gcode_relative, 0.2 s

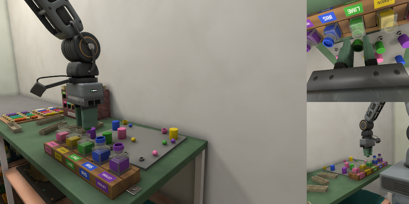R 383 0 118, 0 0 -100, 7 100 0, 22. Base. Camera 143 -418 250, 77 61 -18, 62 -78 -1

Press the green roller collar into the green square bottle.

G91 G1 X-7.3 Y0.4 Z-1.7 A0.1 B-0.4 C0.6 S0.3
